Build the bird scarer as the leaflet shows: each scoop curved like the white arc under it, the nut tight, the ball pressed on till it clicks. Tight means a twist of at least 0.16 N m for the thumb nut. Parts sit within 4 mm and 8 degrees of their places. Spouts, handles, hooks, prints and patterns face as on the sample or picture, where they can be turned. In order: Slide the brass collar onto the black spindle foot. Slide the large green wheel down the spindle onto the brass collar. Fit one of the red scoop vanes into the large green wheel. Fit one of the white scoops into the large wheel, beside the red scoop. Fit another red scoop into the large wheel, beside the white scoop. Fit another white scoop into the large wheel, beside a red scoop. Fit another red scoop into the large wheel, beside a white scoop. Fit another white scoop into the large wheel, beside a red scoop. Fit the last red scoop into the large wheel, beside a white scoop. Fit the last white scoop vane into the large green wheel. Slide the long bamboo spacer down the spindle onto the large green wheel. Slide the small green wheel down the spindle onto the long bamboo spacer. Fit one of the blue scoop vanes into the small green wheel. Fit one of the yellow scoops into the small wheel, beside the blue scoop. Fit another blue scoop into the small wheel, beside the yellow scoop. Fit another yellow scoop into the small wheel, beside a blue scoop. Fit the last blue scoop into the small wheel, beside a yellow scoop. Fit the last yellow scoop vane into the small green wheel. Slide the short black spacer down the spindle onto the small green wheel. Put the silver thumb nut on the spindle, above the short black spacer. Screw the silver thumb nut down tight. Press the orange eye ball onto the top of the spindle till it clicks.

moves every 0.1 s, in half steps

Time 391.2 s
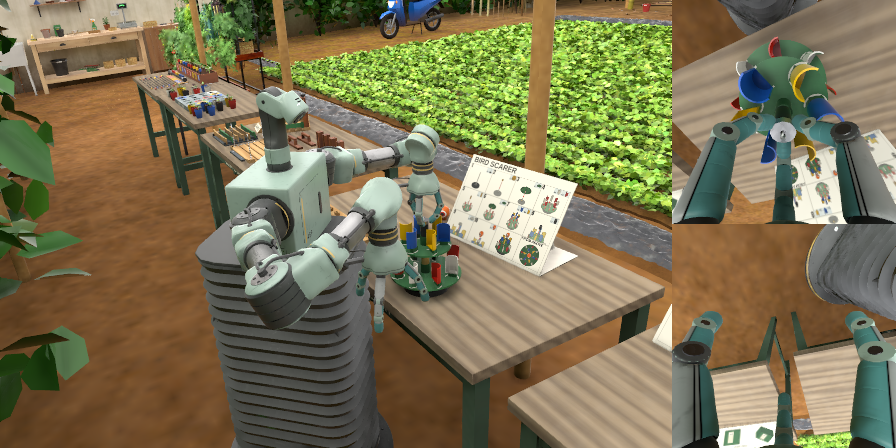C524 R512664506501600500530500595142t500418647i571541647m429541647e462626461 L549677633500600500441500581023t500519646i517490646m483490646e551645698

Li483509491m516509492
hold
Lm517509491
Lt500488494i482510490m517510490
L497496503500532500500t500487494m518510490
L497496503500576500500i481511489
L497496503500616500500m519510490
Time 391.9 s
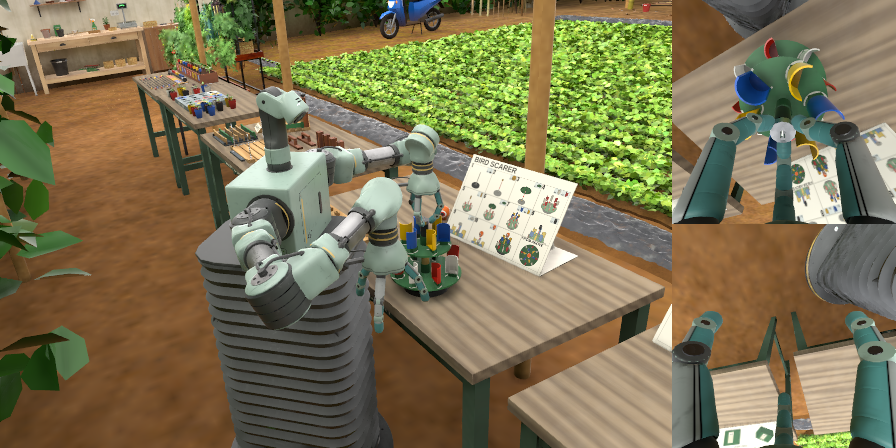C524 R512664506501600500530500595142t500418647i571541647m429541647e462626461 L549677633500600500454500589023t500518646i516489646m482490646e551644698

L496496501500634500500t500486493i480513488m521510488
L496496501500640500500
L496496501500640500500
L496496501500640500500m521508489
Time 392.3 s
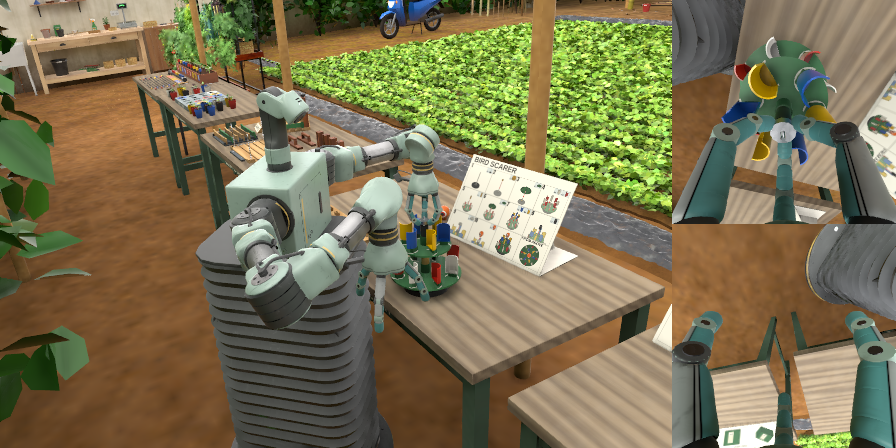C524 R512664506501600500530500595142t500418647i571541647m429541647e462626461 L549677633500600500530500595023t500518646i516489646m482491646e550639700

L496496501500640500500
L496496501500640500500
L494496502500640500500
L494496502500640500500i482513488m522508488
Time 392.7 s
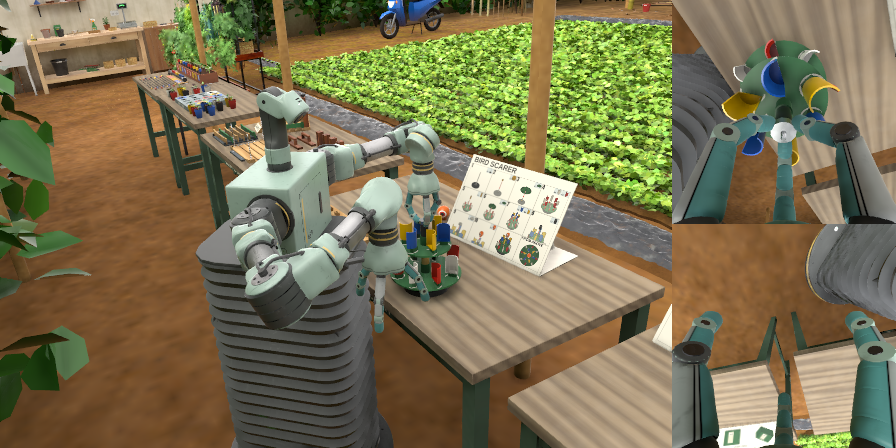C524 R512664506501600500530500595142t500418647i571541647m429541647e462626461 L549677633500600500590500544023t500519646i516489646m482491646e549634702

L494496502500642500500
L494496502501642502500
L495496504500642500500i482512489m522507489
L495496504500640500500
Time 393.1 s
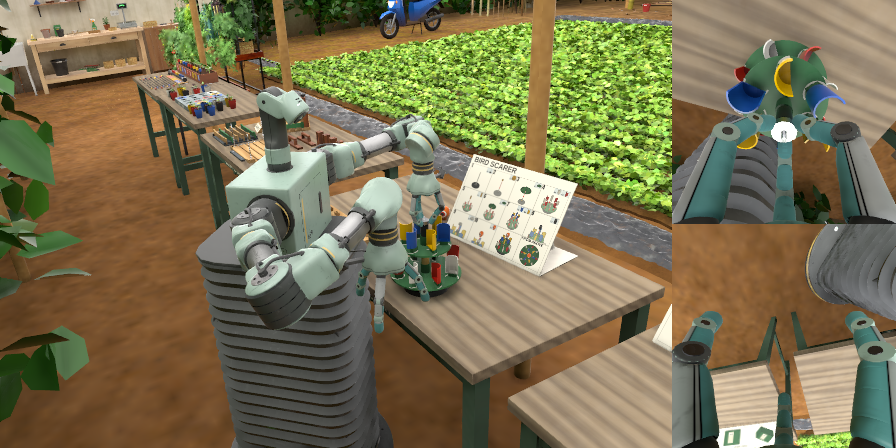C524 R512664506501600500530500595142t500418647i571541647m429541647e462626461 L549677633500600500593500464023t500519646i516490646m482491646e549630702

L495496504500640500500
L495496504501640502500
L495496504501640502500i481511489m521505489
L495496504500640500500
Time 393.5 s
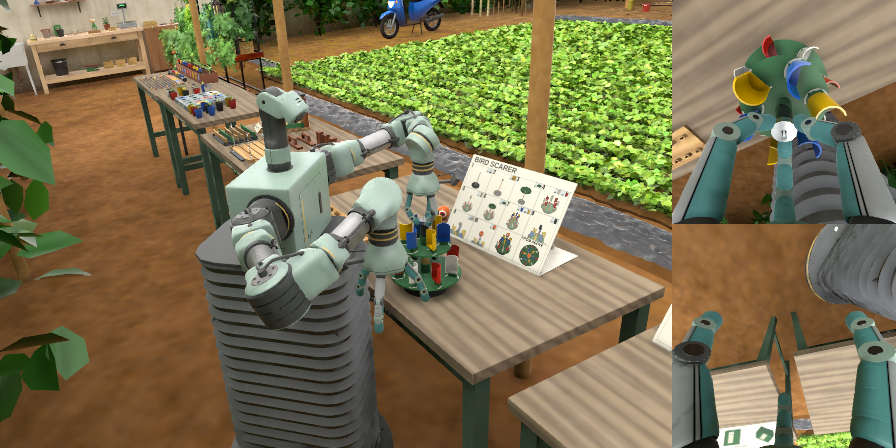C524 R512664506501600500530500595142t500418647i571541647m429541647e462626461 L549677633500600500538500408023t500520646i517491646m483491646e548626703

L495496504500642500500
L496496506500642500500
L497496505500642500500
L497496505500640500500
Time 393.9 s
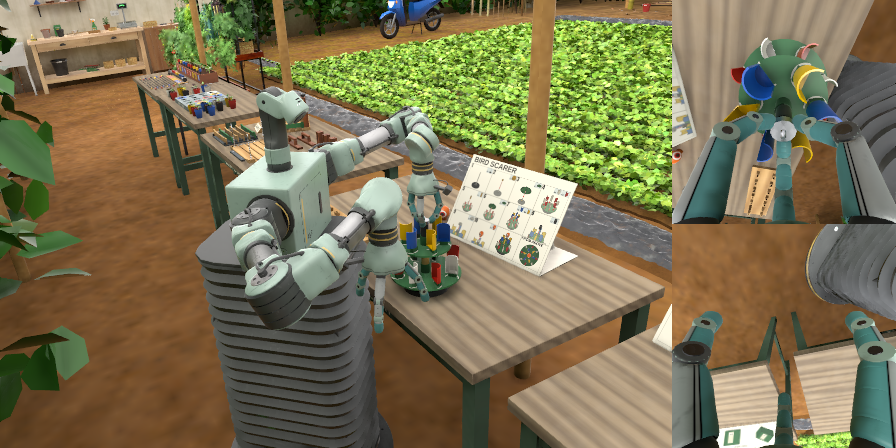C524 R512664505501600500530500595142t500418647i571541647m429541647e462626461 L549677633500600500459500409023t500520646i517491646m484490646e547623703

L497496503500640500500
L497496503500640500500
L497494503500640500500
L499494503500640500500
